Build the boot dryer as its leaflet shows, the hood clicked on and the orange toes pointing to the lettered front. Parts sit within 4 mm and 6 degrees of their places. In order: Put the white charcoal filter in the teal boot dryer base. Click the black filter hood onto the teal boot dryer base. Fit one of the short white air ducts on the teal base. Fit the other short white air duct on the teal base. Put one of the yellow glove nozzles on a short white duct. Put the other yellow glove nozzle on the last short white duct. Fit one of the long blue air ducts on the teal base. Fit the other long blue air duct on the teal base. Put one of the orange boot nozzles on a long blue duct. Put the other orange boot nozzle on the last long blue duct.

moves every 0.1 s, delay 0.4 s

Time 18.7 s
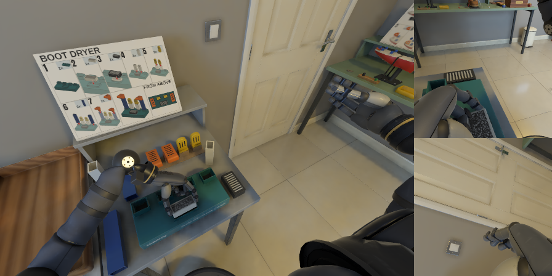C548 R578553341424483562556529577096t515488623i521606624m504606625r487607622l472604602e592625253 L481638305528580447412500452051t516498625i516410626m506455563r490457556l478458551e411619253

L501502498503500502500
L500501499
hold
L500500500
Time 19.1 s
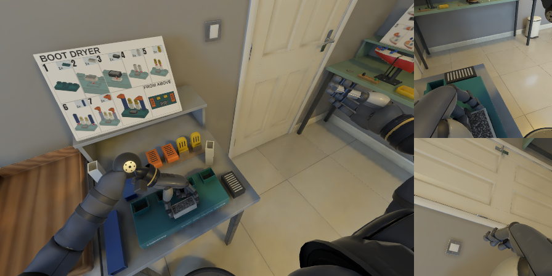C548 R578553341424483562556529577096t515488623i521606624m504606625r487607622l472604602e592625253 L482640304523587456412500453051t516499625i516410626m506455563r490457556l478458551e409619250

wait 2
Ri499500500m500493500r500499500
Ri497500500m500467494r500480501l501492504
Ri495500500m501445473r501448487l503463506
Rm502451457r502438457l507439486
